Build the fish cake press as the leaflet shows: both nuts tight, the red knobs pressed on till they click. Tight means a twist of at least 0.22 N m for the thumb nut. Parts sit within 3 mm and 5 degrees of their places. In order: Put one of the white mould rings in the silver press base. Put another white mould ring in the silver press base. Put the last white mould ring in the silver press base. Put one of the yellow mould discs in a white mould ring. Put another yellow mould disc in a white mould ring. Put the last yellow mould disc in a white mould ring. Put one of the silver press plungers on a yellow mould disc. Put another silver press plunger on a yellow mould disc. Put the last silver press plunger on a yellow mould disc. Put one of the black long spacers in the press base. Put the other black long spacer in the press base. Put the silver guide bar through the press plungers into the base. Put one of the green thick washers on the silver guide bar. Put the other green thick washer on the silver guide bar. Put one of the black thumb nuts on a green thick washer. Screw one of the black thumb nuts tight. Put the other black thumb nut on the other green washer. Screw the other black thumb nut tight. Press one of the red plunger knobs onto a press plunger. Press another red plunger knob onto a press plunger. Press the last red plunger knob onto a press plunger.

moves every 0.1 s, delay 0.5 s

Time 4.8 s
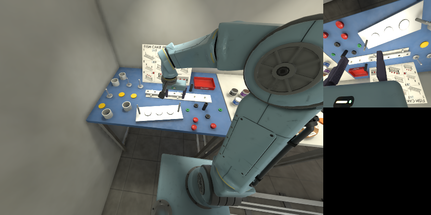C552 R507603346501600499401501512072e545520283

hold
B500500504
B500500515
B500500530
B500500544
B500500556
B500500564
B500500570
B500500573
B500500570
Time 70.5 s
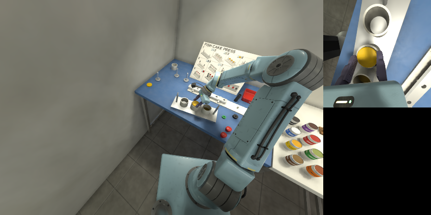C552 R555643374452588497495501600050e589545314

R499496502
R498484503
R495472505500501500500
R484466511500505500500
R473466519500509501500
R464476527500511502500
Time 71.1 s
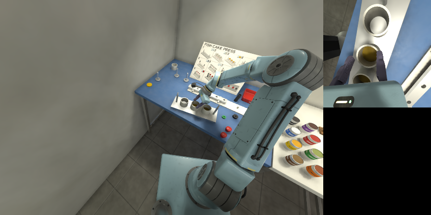C552 R555642374452588497495501600056e589545314

R458487531501513502500
R456495533501514501500e478505517
R457497533500514501500
R458500533500514502500
R457503534501515502500
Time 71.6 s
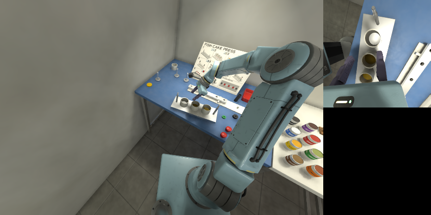C552 R542626384451587504509501600056e579539313

R458506534501515502500
R459509534501515502500
R459513534501515501500
R460515534502515501500
R462518534502515501500
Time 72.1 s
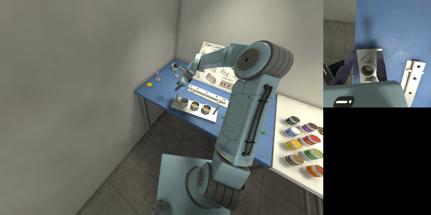C552 R518626402452586518536501593056e565543323

R463521534501514501500
R463525533501514501500
R465527532502515501500
R466528531502515501500e462538516
R468529530502513501500
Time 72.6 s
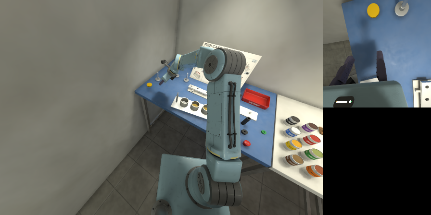C552 R496633420457584532560501580056e545553334

R476527524501511500500
R483522517501508500500
R492512509
R499506503501501500500
hold
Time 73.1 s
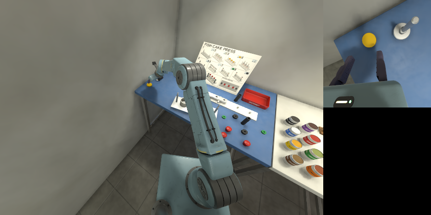C553 R479645435464583543577501564056e524573343

hold
hold
hold
R501507501
R502514501
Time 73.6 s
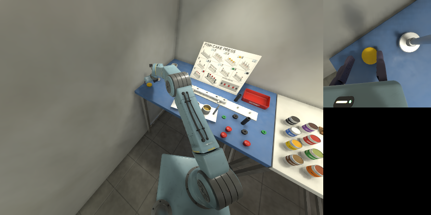C552 R474651439467582546581500558056e518581345

R501517501
R500514500
R500508500
hold
hold
R500500500500500500460
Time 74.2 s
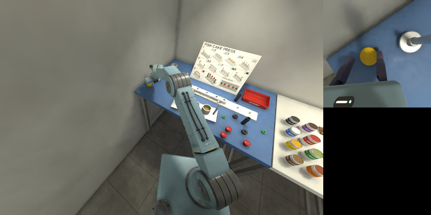C552 R475656440467582546581500558056e518583346

R500500500500500500460
R500500500500500500460
R500500500500500500490
R500500500500500500490
R500500500500500500490
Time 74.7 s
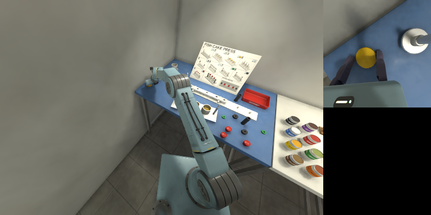C552 R475658440467582546581500558054e518585346

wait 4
R502487497500499500500
R507472493500496500500
R517464485500491500500
R525467476499486500500
R532471470500482500500
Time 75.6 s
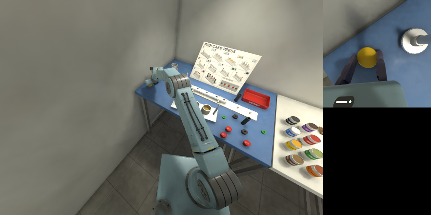C552 R475658440467582546581500558047e518584346

R534476466500479500500
R536480465500478500500
R537481464500478500500
R537482464499479500500
R537482464499479500500e545483484
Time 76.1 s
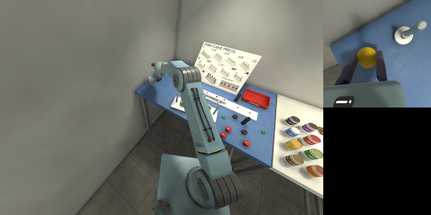C552 R483643432460582540571500571047e533566341

R538482464500478500500
R538483464500478500500
R538483463499478499500
R538484463499479499500
R539488463500478500500
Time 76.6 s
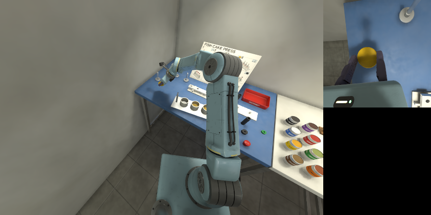C552 R503633413448582522538500592047e559553333

R539497465500478500500
R532517472499483500500e525506495
R521535480499488500500e521514504
R512538489500493500500e514517510
R504530496e507514510
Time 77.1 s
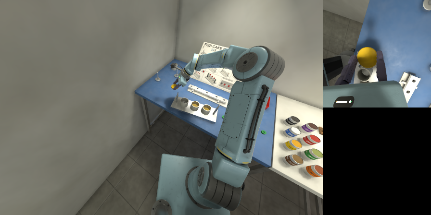C552 R524624393444583500499499600047e576546322

R500517499e502508507
Re500503503
hold
hold
R501505500499500500500
